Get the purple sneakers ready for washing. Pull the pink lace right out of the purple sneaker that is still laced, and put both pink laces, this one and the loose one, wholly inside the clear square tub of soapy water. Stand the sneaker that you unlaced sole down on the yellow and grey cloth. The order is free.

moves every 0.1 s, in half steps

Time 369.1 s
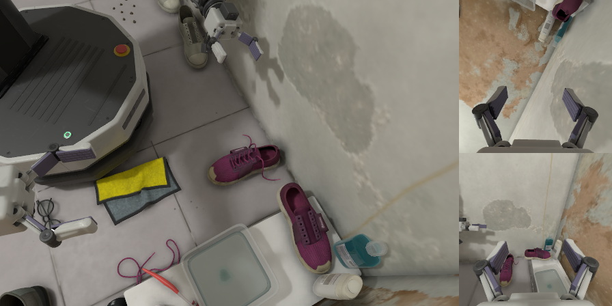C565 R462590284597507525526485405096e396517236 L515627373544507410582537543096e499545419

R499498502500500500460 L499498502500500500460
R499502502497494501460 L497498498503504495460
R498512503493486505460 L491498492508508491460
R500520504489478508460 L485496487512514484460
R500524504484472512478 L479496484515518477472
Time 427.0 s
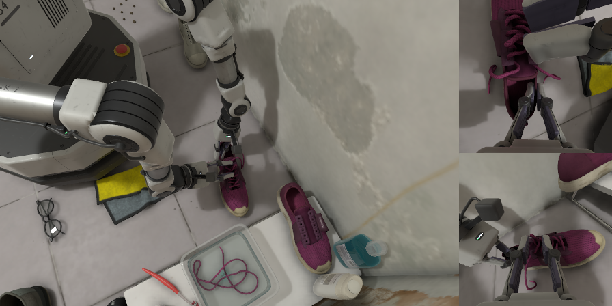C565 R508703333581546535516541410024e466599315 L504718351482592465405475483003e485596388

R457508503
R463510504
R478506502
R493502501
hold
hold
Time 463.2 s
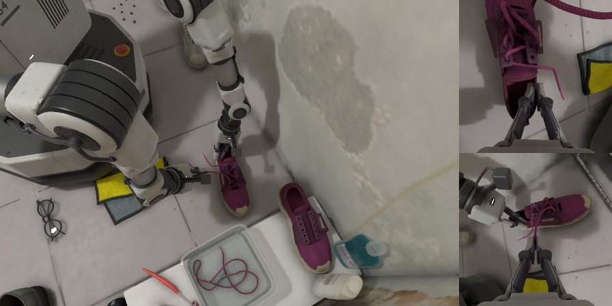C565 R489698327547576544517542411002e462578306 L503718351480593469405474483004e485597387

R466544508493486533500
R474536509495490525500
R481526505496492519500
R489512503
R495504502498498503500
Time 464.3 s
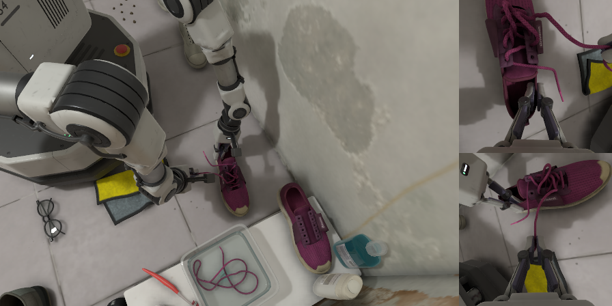C565 R484705329529585544516541410010e463581308 L503718351480593469405474483004e485597387

hold
hold
R503496499501500498500
R514480496500502496500
R527464492500504491500
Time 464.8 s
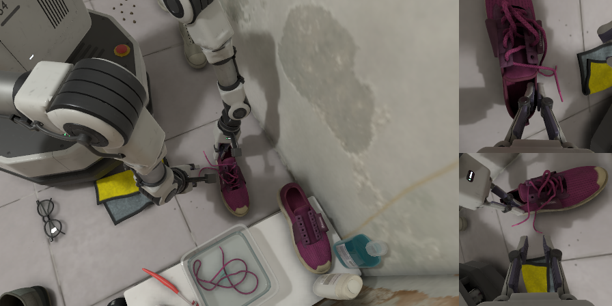C565 R486703328532584544516541410028e462579308 L503718351480593469405474483004e485597387

R544462495502506488500
R560468499503506486500
R567484508502506488500
R568494513502506488500
R569502516502506488500
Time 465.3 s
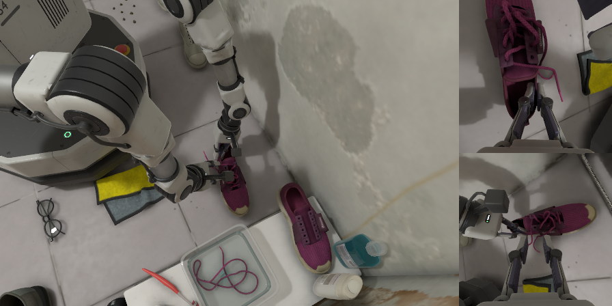C565 R502698330543579544516542411028e463577311 L503718351480593469405474483004e485597387

R567504515501506487500
R558502512501506487500
R542500510
R524500507501502494500
hold
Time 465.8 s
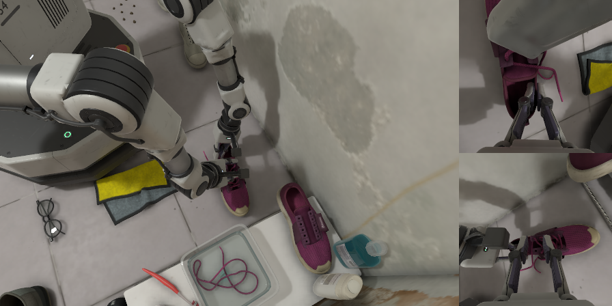C565 R514699332550575544516541410028e464582315 L503718351480593469405474483004e485597387

R500500500
hold
hold
R501504503499492497486
R503510506498484495500
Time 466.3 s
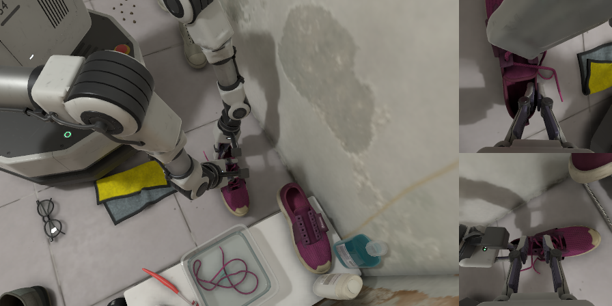C565 R514700332550574545520541411022e464583314 L503718351480593469405474483004e485597387

R507516508497478494500
R507516508496474491500
R505516507496474491500
R504514509498480492500
R501516510498488495500
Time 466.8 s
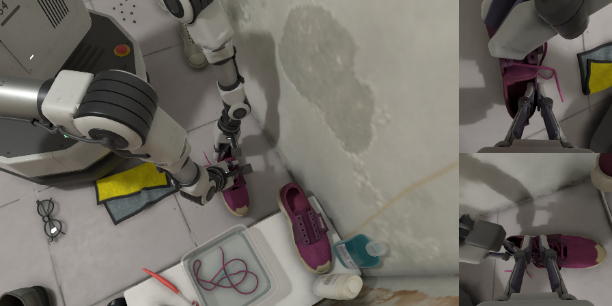C565 R515704335545572553540536416014e465590312 L503718351480593469405474483004e485597387

R500520509499494497500
R500524509
R497524510
R498516508
hold
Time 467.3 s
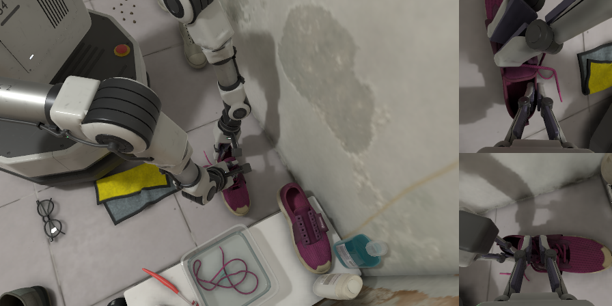C565 R516708336545572553542535416014e465595313 L503718351479593470405473482004e485597387

hold
R496506503
hold
hold
hold
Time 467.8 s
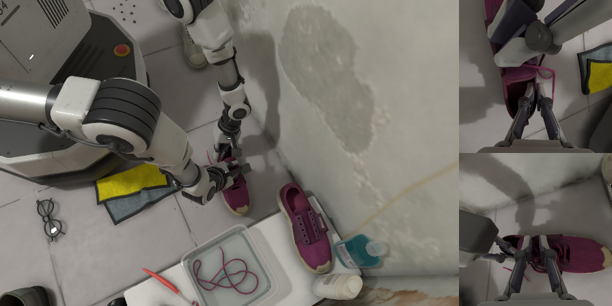C565 R516709336545572553542535416014e465595313 L503718351479593470405473482004e485597387

hold
hold
R496504503499500502493
R496504503499500502493
R498504503502500501493
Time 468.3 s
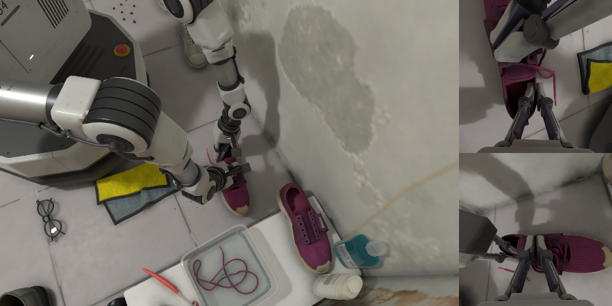C565 R515709336545572553542535416004e465595313 L503718351479593470405473482004e485597387

R499502502502500501495
hold
R499500502
hold
hold
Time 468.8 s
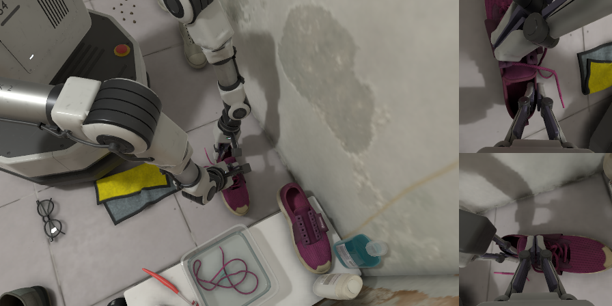C565 R515709336545572553542536416002e465595313 L503718351479593470405473482004e485597387

hold
hold
hold
R497490496
R499478490
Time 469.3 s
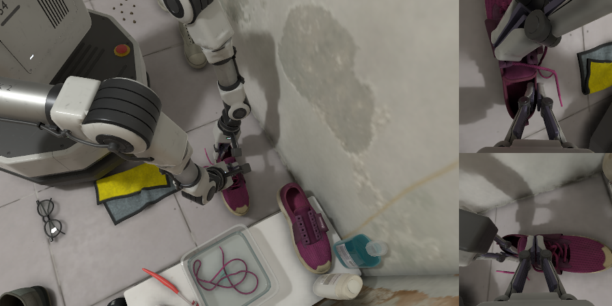C565 R515709336544572553542536417002e465595313 L503718351479593470405473482004e485597387

R497472485
R494474485 L500504500
R494484490
R498490495
hold
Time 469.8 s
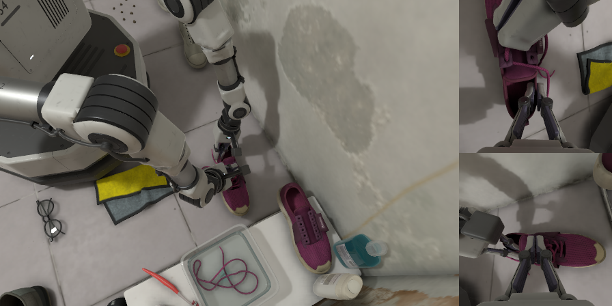C565 R514704334544572553542536417002e465590311 L503718351480593469405473483004e485597387

hold
hold
hold
hold
R506490501
R514482503
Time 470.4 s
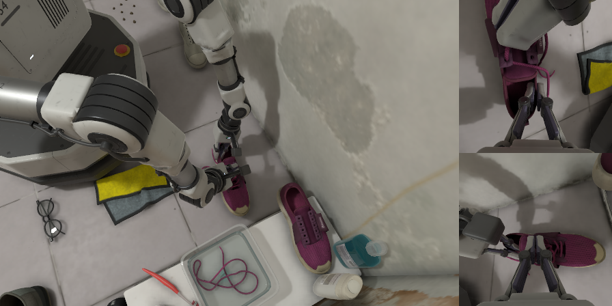C565 R515704334544572553542536417002e465590311 L503718351480593469405473483004e485597387

R517478503
R515480502
R508488502
R503494502
hold
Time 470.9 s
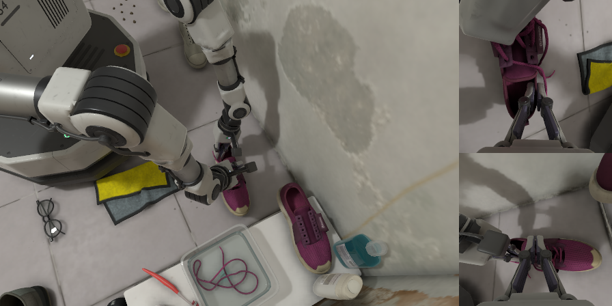C565 R518700334544572553542536417002e465588312 L503718351479593470405473483004e485597387

hold
hold
R507484499
R514472499
R512476500
R504488500
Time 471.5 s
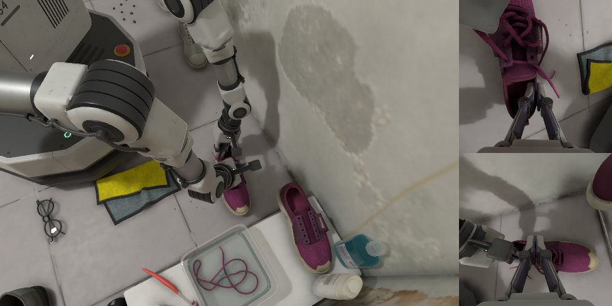C565 R520697334544572553542536417002e464585313 L503718351479593469405473482004e485597387

hold
hold
hold
R500488496
R501478494
R501480494
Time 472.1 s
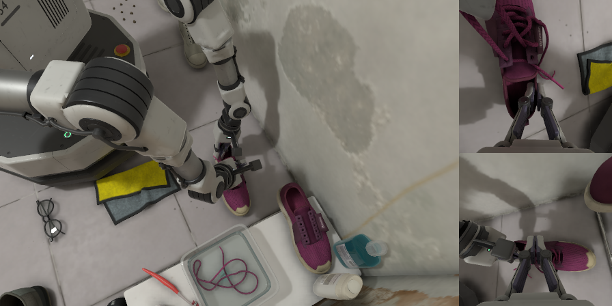C565 R520695333544572553542536416002e464584312 L503718351480593469405474482004e485597387

hold
hold
hold
R484496496
R468498491
R460500489
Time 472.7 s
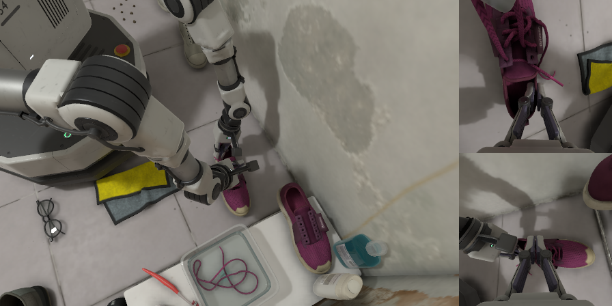C565 R517694332545572553542536416002e463582311 L503718351480593469405474483004e485597387

R460502489
R459504491
R458508493
R459512495
R463516497
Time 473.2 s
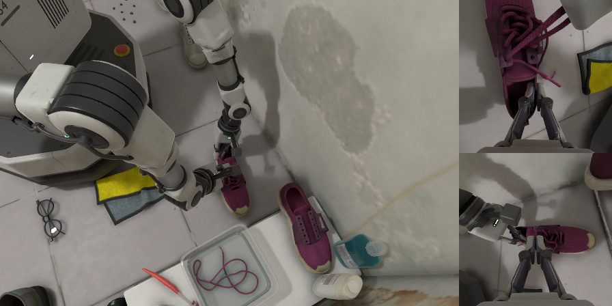C565 R507696330545572553542536416002e463580307 L503718351480593470405474483004e485597387

R466518499
R469518501
R481512501
hold
hold
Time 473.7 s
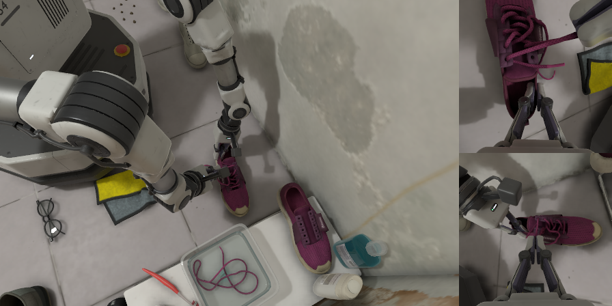C565 R501700330545572553542536417002e463583306 L503718351480593470405474483004e485597387

hold
R500498500500500500522
hold
hold
hold
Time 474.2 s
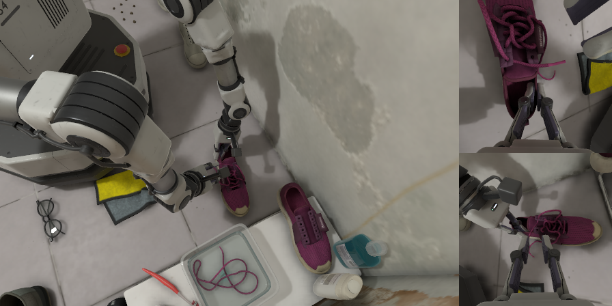C565 R501700330545572553542536417024e463583306 L503718351480593470405474483004e485597387

R499500502
hold
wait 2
R521494503
R543492508
R554498514
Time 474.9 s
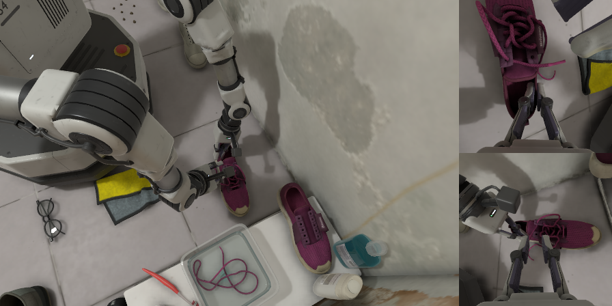C565 R505699331544572553542536417024e463583307 L503718351480593470405474483004e485597387

R555508517
R547514518
R539514517
R522510510
hold
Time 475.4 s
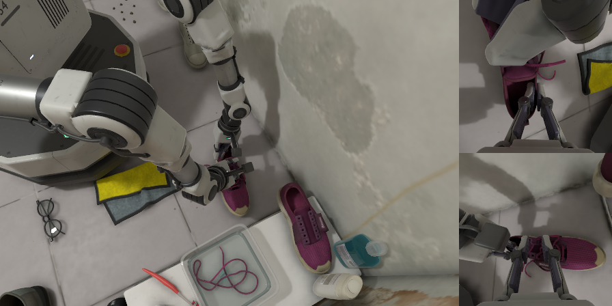C565 R516702335544572553542536417024e465589312 L503718351480593470405474483004e485597387

hold
hold
R500498500500506504496
R501500498501512510500
R503500499505520516500
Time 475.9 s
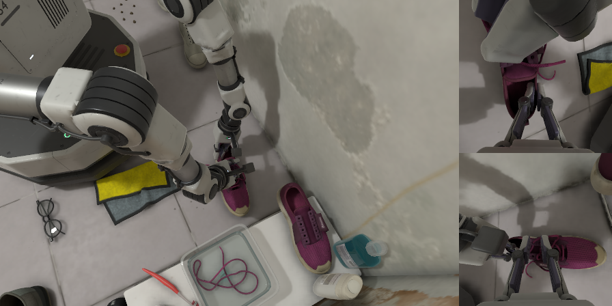C565 R516702335544573552537538415020e465589313 L503718351480593470405474483004e485597387

R503502499505524519500
R503502499506526522500
R503502499505526524500
R502502501507528525500
R502502501505528524500
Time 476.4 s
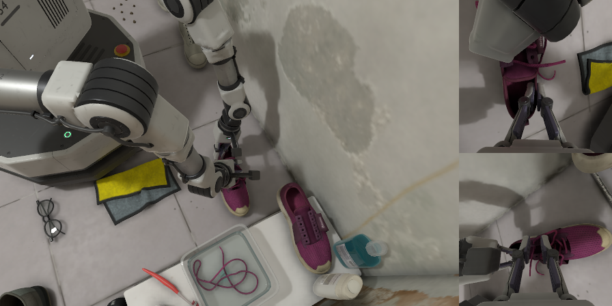C565 R517703335540579546508547412020e465588316 L503718351480593470405474483004e485597387

R503502499505528524500
R501502498505526524500
R500502500505526524500
R502502501506524522500
R503504502505520516500
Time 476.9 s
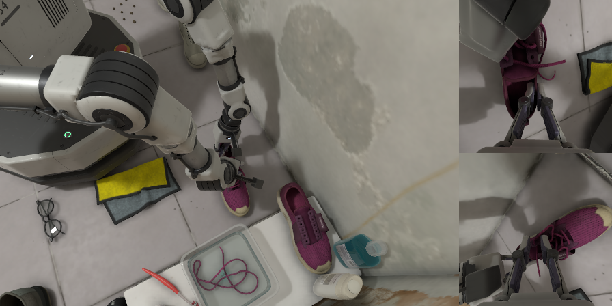C565 R518704334533585542478550416020e465587318 L503718351480593470405474483004e485597387

R503510504503514511500
R505516507
R504520509
R502516508
hold
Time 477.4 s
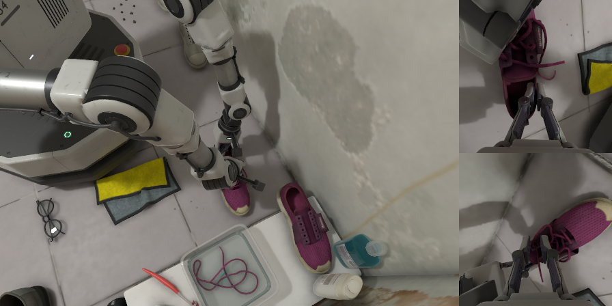C565 R519707336532586541470550419020e466591319 L503718351479593470405473482004e485597387

hold
R498506503 L497504498
hold
hold
hold
hold
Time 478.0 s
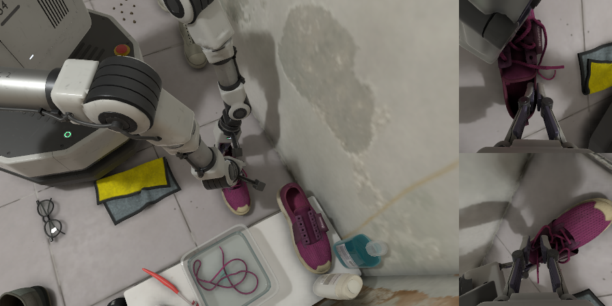C565 R519708336532586540470549418020e466591319 L503718351479593470406473481004e485597387

hold
hold
hold
hold
hold
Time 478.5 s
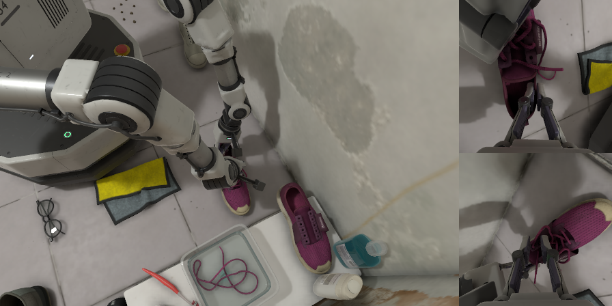C565 R519708336532586540470549418020e466591319 L503718351479593470405473482004e485597387

R496502503502500501480
R497498501
hold
hold
hold
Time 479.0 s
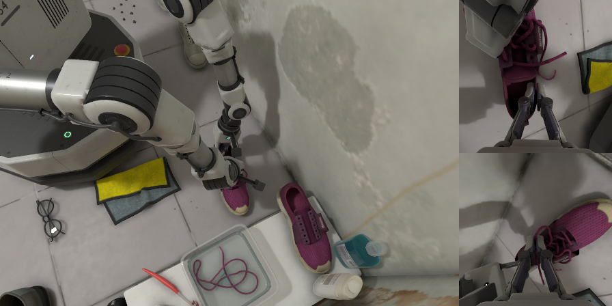C565 R519708336531586541470550419003e466591319 L503718351479593470405473483004e485597387

hold
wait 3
R500484496
R502472492
R503466490
R502470492
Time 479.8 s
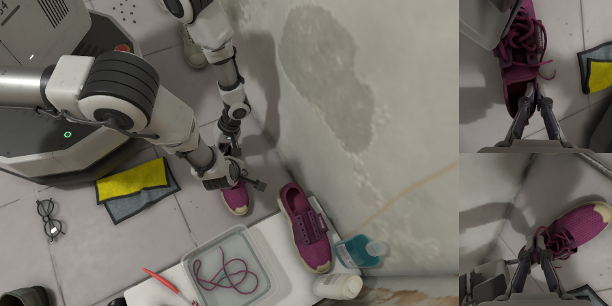C565 R519703334531586541470550419003e465587318 L503718351479593470405473483004e485597387

R502480497
R500492500
hold
hold
R496486495
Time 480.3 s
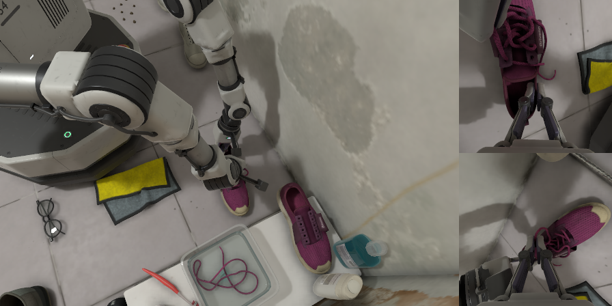C565 R520701334531586541470550419003e465585318 L503718351479593470405473483004e485597387

R494474490
R493466487
R492468489
R494468490
R494474490
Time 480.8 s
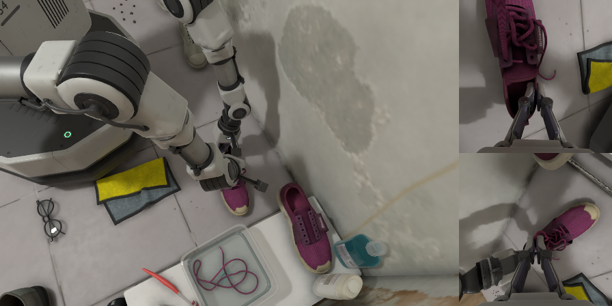C565 R518693331532586541470550419003e464578317 L503718351479593470405474483004e485597387

R497482494
hold
hold
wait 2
R495484493
R491472488
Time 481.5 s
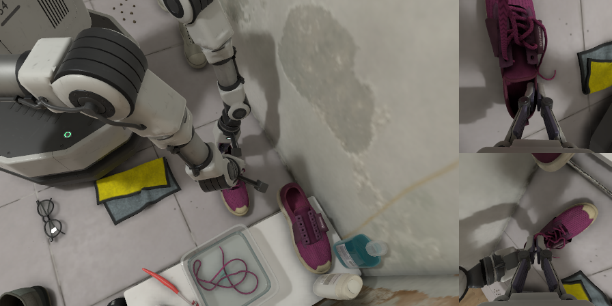C565 R518691330531586541470550419003e463575317 L503718351479593470405474483004e485597387

R493476492
R497492496
hold
hold
R500496500
